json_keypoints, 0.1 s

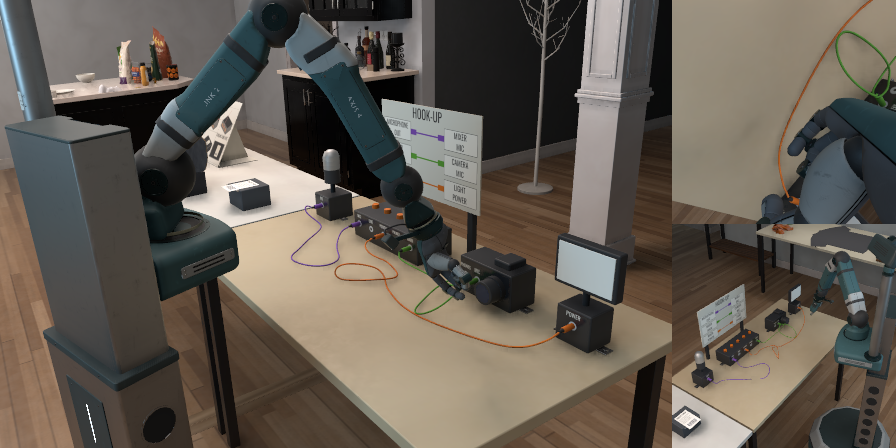R 388 -428 147, 0 -82 -57, 53 49 -70, 28, tips 16 17 107, 16 77 108, 7 43 74. Base. Camera -491 -945 672, 68 65 -35, 67 -74 -6
{"arm": {"points": [387.6, -329.3, 215.8, 375.1, -439.5, 164.0, 400.6, -415.9, 130.3], "thumb": [16.0, 16.6, 106.7], "index": [16.0, 76.8, 107.9], "middle": [6.6, 43.2, 74.3]}, "base": [0.0, 0.0, 0.000]}

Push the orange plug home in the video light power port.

{"done": true}
